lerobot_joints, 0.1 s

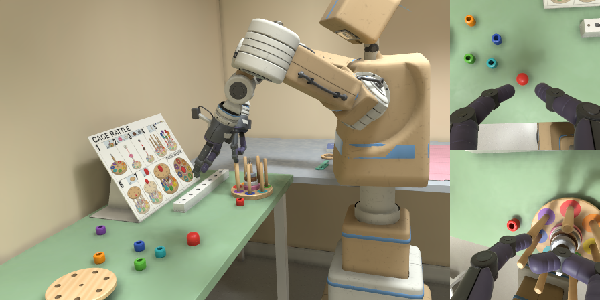R joints 111 7 -110 79 -52 27 -99, 446 -13 133, 1 37 -93, 0 -93 -37, 0, tips 0 0 146, 0 11 108. L joints 140 56 -119 135 -74 -3 -104, 403 332 202, 50 0 -87, 0 -100 0, 22, tips 0 19 146, 0 -19 147. Torso joints 447. Base. Camera -51 1206 495, 39 -89 -24, -92 -39 -7
{"right_j1.pos": 111.2, "right_j2.pos": 7.0, "right_j3.pos": -110.3, "right_j4.pos": 79.3, "right_j5.pos": -52.5, "right_j6.pos": 26.6, "right_j7.pos": -98.7, "right_grip.pos": 0, "right_thumb_x.pos": 0.0, "right_thumb_y.pos": -0.4, "right_thumb_z.pos": 145.8, "right_index_x.pos": 0.0, "right_index_y.pos": 11.2, "right_index_z.pos": 108.3, "left_j1.pos": 139.6, "left_j2.pos": 56.5, "left_j3.pos": -118.5, "left_j4.pos": 135.4, "left_j5.pos": -73.6, "left_j6.pos": -3.2, "left_j7.pos": -103.9, "left_grip.pos": 18, "left_thumb_x.pos": 0.0, "left_thumb_y.pos": 19.4, "left_thumb_z.pos": 145.9, "left_index_x.pos": 0.0, "left_index_y.pos": -19.4, "left_index_z.pos": 146.7, "t1.pos": 447.1, "forward.pos": 0.0, "left.pos": 0.0, "turn_left.pos": 0.0}

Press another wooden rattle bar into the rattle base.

{"right_j1.pos": 111.0, "right_j2.pos": 6.8, "right_j3.pos": -110.7, "right_j4.pos": 79.1, "right_j5.pos": -52.7, "right_j6.pos": 26.6, "right_j7.pos": -98.9, "right_grip.pos": 0, "right_thumb_x.pos": 0.0, "right_thumb_y.pos": -0.1, "right_thumb_z.pos": 146.5, "right_index_x.pos": 0.0, "right_index_y.pos": 11.0, "right_index_z.pos": 108.1, "left_j1.pos": 139.6, "left_j2.pos": 56.4, "left_j3.pos": -118.5, "left_j4.pos": 135.3, "left_j5.pos": -73.6, "left_j6.pos": -3.1, "left_j7.pos": -104.0, "left_grip.pos": 18, "left_thumb_x.pos": 0.0, "left_thumb_y.pos": 19.2, "left_thumb_z.pos": 145.9, "left_index_x.pos": 0.0, "left_index_y.pos": -20.2, "left_index_z.pos": 146.7, "t1.pos": 446.5, "forward.pos": -0.1, "left.pos": -0.2, "turn_left.pos": 0.0}
